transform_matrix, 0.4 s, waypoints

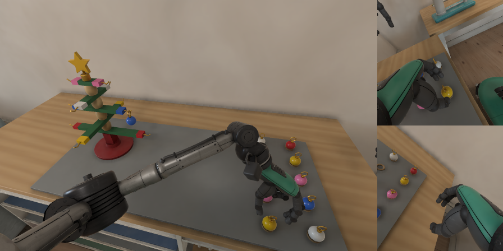R 519 -360 185, 0 1 -100, 100 0 0, 48, tips 15 15 124, 24 78 126, 6 78 125, -10 40 66, -22 39 59. L 400 -115 79, -29 0 -96, -2 100 0, 48, tips 15 -16 124, 24 -78 125, 6 -79 125, -10 -40 66, -21 -39 60. Base. Head 14 30. Camera 155 22 524, 76 21 -62, 24 -97 -4
right matrix: 0.004 1.000 0.001 0.519 1.000 -0.004 0.005 -0.360 0.005 0.001 -1.000 0.185; gripper: 0.048; thumb: 0.015 0.015 0.124; index: 0.024 0.078 0.126; middle: 0.006 0.078 0.125; ring: -0.010 0.040 0.066; little: -0.022 0.039 0.059
left matrix: -0.957 -0.017 -0.290 0.400 -0.017 1.000 -0.001 -0.115 0.290 0.004 -0.957 0.079; gripper: 0.048; thumb: 0.015 -0.016 0.124; index: 0.024 -0.078 0.125; middle: 0.006 -0.079 0.125; ring: -0.010 -0.040 0.066; little: -0.021 -0.039 0.060
base: 0.000 0.000 0.000
head: 0.250 0.521

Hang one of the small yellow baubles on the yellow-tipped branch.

right matrix: 0.004 1.000 0.001 0.519 1.000 -0.004 0.006 -0.360 0.006 0.001 -1.000 0.185; index: 0.024 0.079 0.126; little: -0.021 0.039 0.059
left matrix: -0.957 -0.019 -0.291 0.400 -0.019 1.000 -0.003 -0.116 0.291 0.002 -0.957 0.071; thumb: 0.015 -0.017 0.124; index: 0.024 -0.077 0.125; middle: 0.006 -0.077 0.125; ring: -0.010 -0.040 0.065
head: 0.248 0.522
